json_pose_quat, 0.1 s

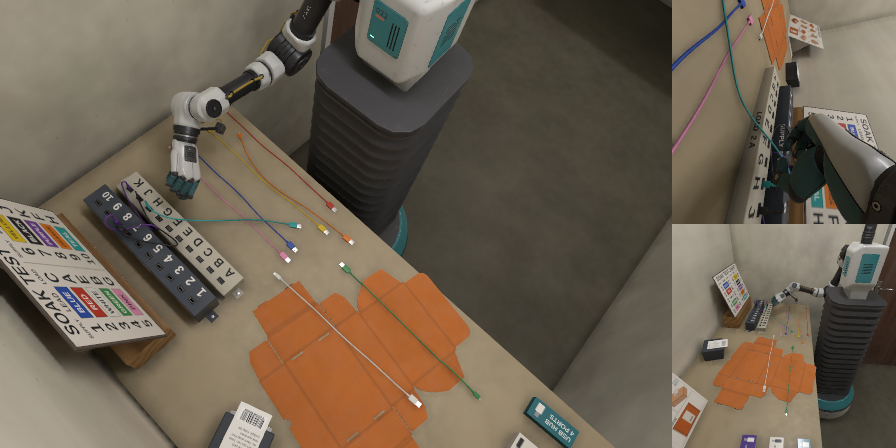R 539 -237 908, 68 -11 -73, 32 93 17, 3, tips 18 34 106, 18 60 108, 6 43 74, -10 40 66, -22 39 60. Base. Camera 779 356 2041, -37 -19 -91, -64 76 11
{"arm": {"position": [0.539, -0.237, 0.908], "rotation": [0.370, 0.184, 0.911, 0.016], "gripper": 0.003, "thumb": [0.018, 0.034, 0.106], "index": [0.018, 0.060, 0.108], "middle": [0.006, 0.043, 0.074], "ring": [-0.010, 0.040, 0.066], "little": [-0.022, 0.039, 0.060]}, "base": [0.000, 0.000, 0.000]}

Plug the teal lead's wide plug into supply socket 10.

{"arm": {"position": [0.528, -0.224, 0.900], "rotation": [0.299, 0.227, 0.926, 0.040], "index": [0.018, 0.060, 0.107], "middle": [0.006, 0.044, 0.074], "little": [-0.021, 0.039, 0.059]}, "base": [0.000, 0.000, -0.001]}
